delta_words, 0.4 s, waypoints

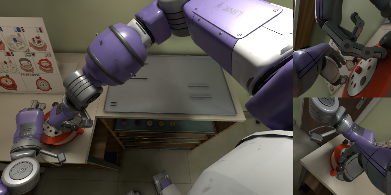R -255 468 155, -1 100 0, -98 -1 -19, 27, tips 15 26 125, 23 68 125, 6 68 125, -10 40 66. L -382 458 200, -47 67 58, -1 65 -76, 30, tips 14 -24 124, 24 -70 126, 6 -69 126, -10 -40 66. Base. Head -29 60. Camera 534, 0 86 51, 100 0 0

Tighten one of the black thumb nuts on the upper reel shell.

R left 1 away 1 tipaway 0 close 12t500506500i500495500m500495500r500500500 L down 6 near 1 tipaway 0 open 15t505516502i500500500m500500500r500500500 B500500500 E500500
